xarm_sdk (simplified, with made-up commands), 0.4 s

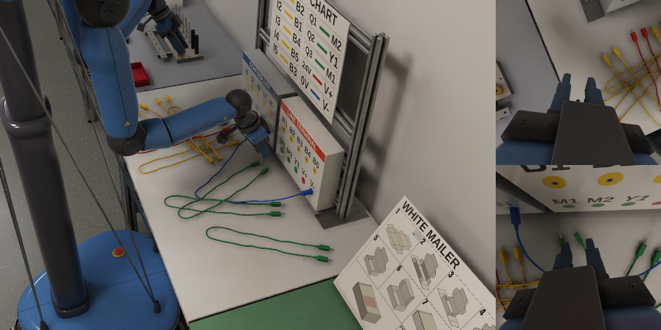R 509 -160 95, 42 6 -91, 15 -99 0, 26. L 425 367 176, 43 -26 -87, -52 -85 0, 26. Base. Camera -97 -1372 1182, 32 69 -65, 92 -38 5
right.set_servo_cartesian([508.9, -159.7, 95.1, 179.9, -24.9, 8.8])
right.set_gripper_position(233)
left.set_servo_cartesian([425.1, 367.3, 176.1, 179.9, -30.0, -31.3])
left.set_gripper_position(238)
base.move(0.0, 0.0, 0.0)

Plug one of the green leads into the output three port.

right.set_servo_cartesian([503.7, -115.4, 74.2, 180.3, -25.0, 11.2])
left.set_servo_cartesian([425.0, 367.6, 176.0, 179.9, -30.0, -31.3])
base.move(-0.2, 0.0, 0.0)
